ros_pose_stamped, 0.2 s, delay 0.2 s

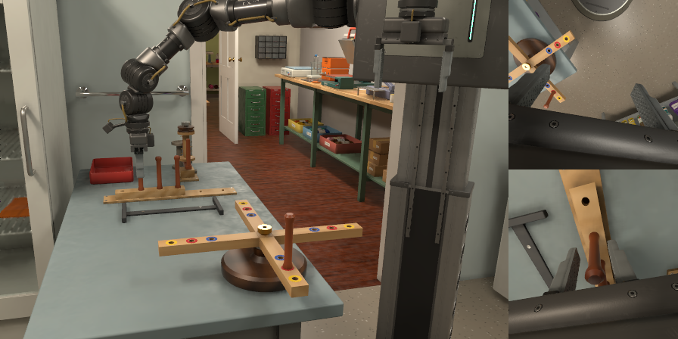R 258 -766 906, 0 0 -100, -71 -70 0, 39. L 317 0 1215, 0 0 -100, 0 100 0, 110. Base. Camera 1265 197 1300, -84 -48 -27, -50 87 1
right_pose: {position: {x: 0.2583, y: -0.7660, z: 0.9057}, orientation: {x: -0.923, y: 0.386, z: 0.000, w: 0.000}}
right_gripper: {position: 0.0388}
left_pose: {position: {x: 0.3174, y: -0.0005, z: 1.2152}, orientation: {x: -0.001, y: 1.000, z: 0.000, w: 0.000}}
left_gripper: {position: 0.1100}
base: {forward: 0.0000, left: 0.0000, turn_left: 0.000}

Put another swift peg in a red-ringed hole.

right_pose: {position: {x: 0.2581, y: -0.7660, z: 0.9056}, orientation: {x: -0.923, y: 0.386, z: 0.000, w: 0.000}}
right_gripper: {position: 0.0000}
left_pose: {position: {x: 0.3173, y: -0.0004, z: 1.2152}, orientation: {x: -0.001, y: 1.000, z: 0.000, w: 0.000}}
base: {forward: 0.0001, left: 0.0000, turn_left: 0.000}
